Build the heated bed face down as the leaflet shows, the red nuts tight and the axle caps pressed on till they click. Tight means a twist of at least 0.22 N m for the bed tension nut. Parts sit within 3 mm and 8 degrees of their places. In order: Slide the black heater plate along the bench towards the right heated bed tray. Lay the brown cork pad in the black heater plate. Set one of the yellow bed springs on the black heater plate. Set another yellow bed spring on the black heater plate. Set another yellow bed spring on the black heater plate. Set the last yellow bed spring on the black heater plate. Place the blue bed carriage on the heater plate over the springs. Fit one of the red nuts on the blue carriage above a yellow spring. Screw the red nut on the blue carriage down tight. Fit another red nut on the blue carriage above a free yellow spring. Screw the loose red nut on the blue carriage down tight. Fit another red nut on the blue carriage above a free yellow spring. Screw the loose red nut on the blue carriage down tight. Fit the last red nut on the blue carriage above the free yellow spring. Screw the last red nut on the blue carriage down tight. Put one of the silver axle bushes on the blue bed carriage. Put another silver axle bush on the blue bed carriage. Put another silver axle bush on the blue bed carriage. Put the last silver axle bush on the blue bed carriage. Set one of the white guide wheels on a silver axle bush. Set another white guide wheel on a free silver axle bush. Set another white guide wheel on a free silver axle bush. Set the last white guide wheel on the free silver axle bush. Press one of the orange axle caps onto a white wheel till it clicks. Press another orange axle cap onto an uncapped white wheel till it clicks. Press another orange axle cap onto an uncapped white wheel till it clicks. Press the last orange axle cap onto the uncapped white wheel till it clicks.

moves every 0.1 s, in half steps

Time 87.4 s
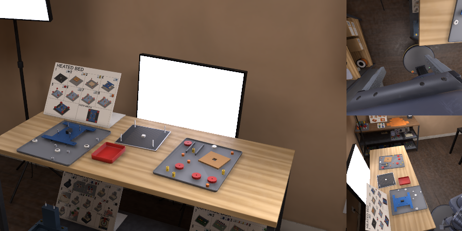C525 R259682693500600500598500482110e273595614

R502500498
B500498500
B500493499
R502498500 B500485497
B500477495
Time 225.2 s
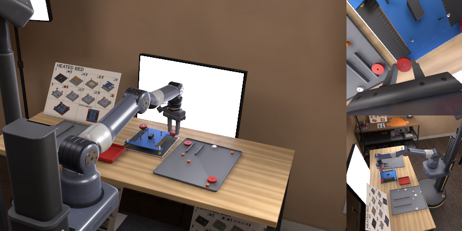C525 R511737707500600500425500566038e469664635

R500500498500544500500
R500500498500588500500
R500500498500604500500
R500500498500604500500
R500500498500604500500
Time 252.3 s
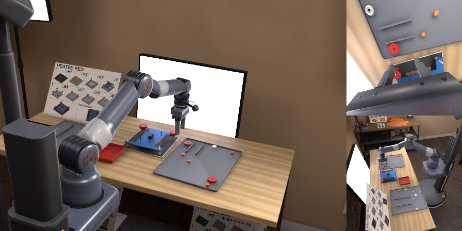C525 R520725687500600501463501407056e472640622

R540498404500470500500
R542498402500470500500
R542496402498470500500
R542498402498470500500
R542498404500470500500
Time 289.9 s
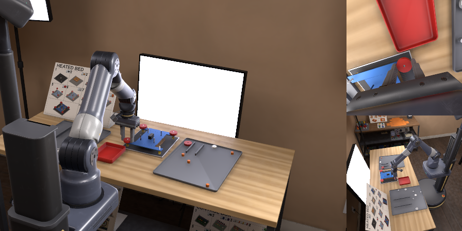C525 R455737684500600499409500541039e440622623

R500498498500500500490
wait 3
R500498498500544500500
R500498498500588500500
R500498498500602500500
R500498498500602500500
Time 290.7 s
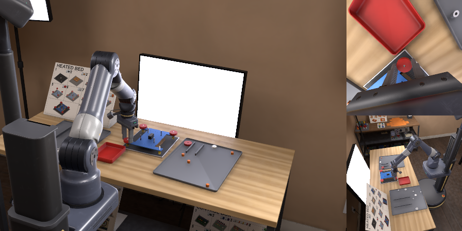C525 R455737684500600500441500581039e440622623

R500498498500604500500
R500498498500604500500
R500498498500604500500
R500498498500604500500
R500498498500604500500
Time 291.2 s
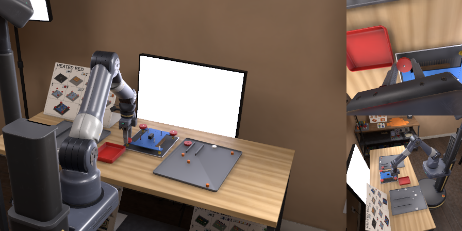C525 R455737684499600500534500594039e440622623

R500498498500604500500
R500498498500604500500
R500498498500602500500
R500498498498602500500
R500498498498604500500
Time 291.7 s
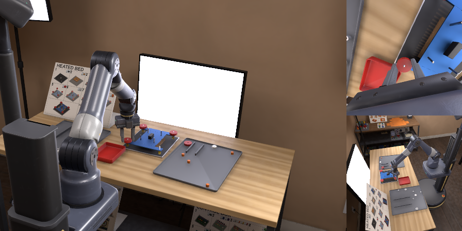C525 R455737684500600500597500524039e440622623

R500498498500604500500
R500498498500606500500
R500498498500604500500
R500498498500604500500
R500498498500604500500
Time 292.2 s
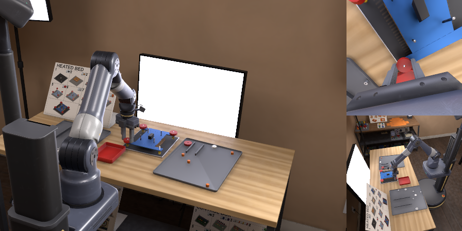C525 R455737684500600500574500433039e440622623

R500498498500596500500
R500498498500560500500
R500498498500520500500
hold
hold
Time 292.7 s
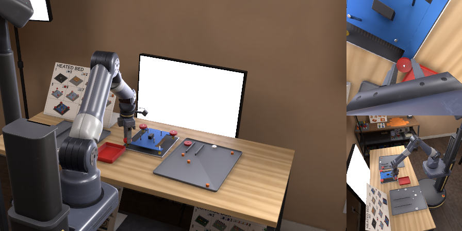C525 R455738684500600500536500407039e440622623

R500498498500522500500
R500498498500544500500
R500498498500552500500
R500498498500552500500
R500498498500552500500
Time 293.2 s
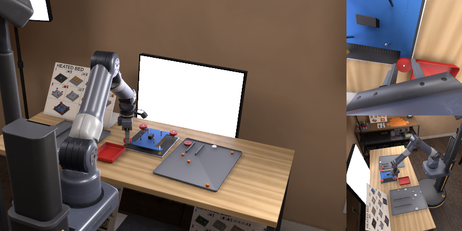C525 R455738684500600500501500400039e440622623

R500498498500552500500
R500498498500552500500
R500498498500552500500
R500498498500554500500
R500498498500552500500
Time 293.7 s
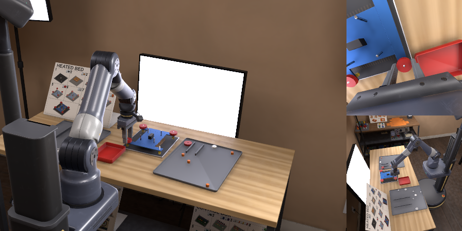C525 R455738684500600500454500411039e440622623

R500498498498538500500
R500498498500526500500
R500498498500520500500
R500498498500520500500
R500498498500520500500
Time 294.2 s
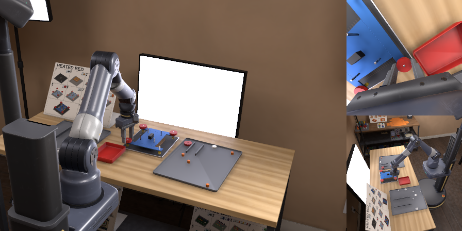C525 R455738684500600500433500426038e440622623

R500498498500520500500
R500498498500518500500
R500498498500520500500
R500498496500520500500
R500498496500520500500
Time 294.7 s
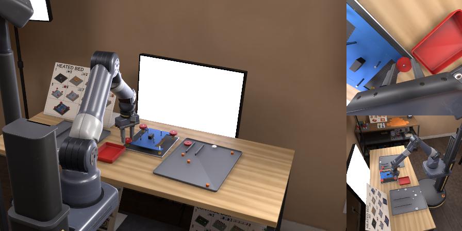C525 R455738684500600500422500437038e440622623

R500498498500496500500
hold
R500498498500494500500
hold
hold
R500498498500498500515
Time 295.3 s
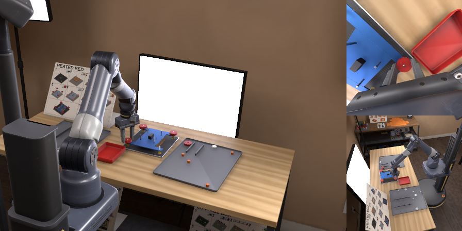C525 R455738684500600500423500437038e440622623

R500498498500498500512
hold
hold
R500494498
R502478498
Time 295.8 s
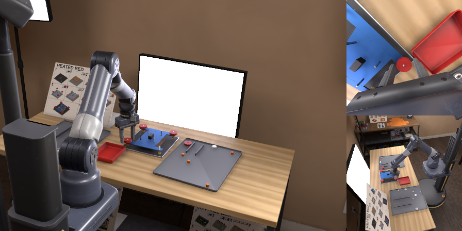C525 R455737684500600499423500436050e440622623

R508458498500498500500
R532444502500492500500
R558444505500486500506
R580464509502482500500
R594486509502478500500
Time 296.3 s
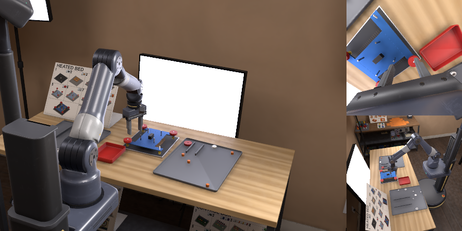C525 R467725686500600500429500429056e444619619

R602498510500476500500
R601500512500476500500
R599498512500476500500
R600498510500476500500
R600500510500476500500
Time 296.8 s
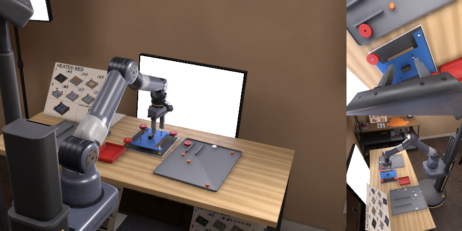C525 R494725689500600500448500415056e458629622

R600500510500476500500
R602498510502476498500
R598500510502478498500
R594510509500478500500
R582524509500480500500
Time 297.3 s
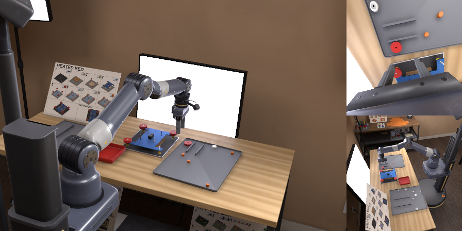C525 R521726692499600500468500405056e473647626

R552540505500486498500
R528548502
R508538500502498500500
R502524500
hold
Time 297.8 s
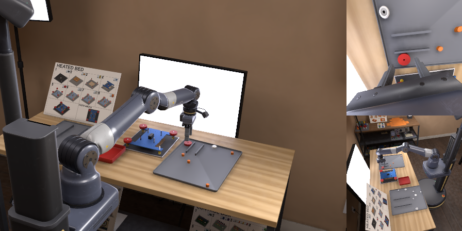C525 R529736693499600500474500403056e478660627

hold
R498498498
hold
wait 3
R498498500
hold
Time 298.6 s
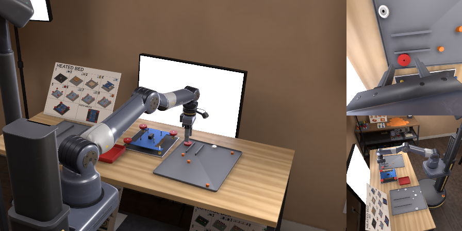C525 R529736693499600500474500403056e478660627

hold
hold
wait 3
R500518498
R500534498498502498500
R500536496
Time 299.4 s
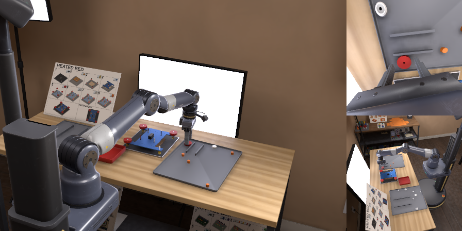C525 R529741693500600499473499404056e478662628

R500524498
R500514498
hold
R498500500
R498500498500500500460
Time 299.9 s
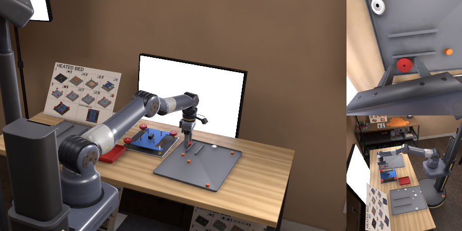C525 R529744693500600499473500404056e478664628

R500498498500500500460
R500496498500500500460
R498498498500500500460
R498500498500500500460
hold
R500496498
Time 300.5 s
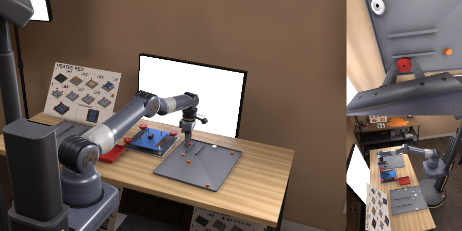C525 R529744693500600499473499404039e478664628

R500476498
R498452498
R496422498502496500500
R492408496500490500500
R487426489500480500500
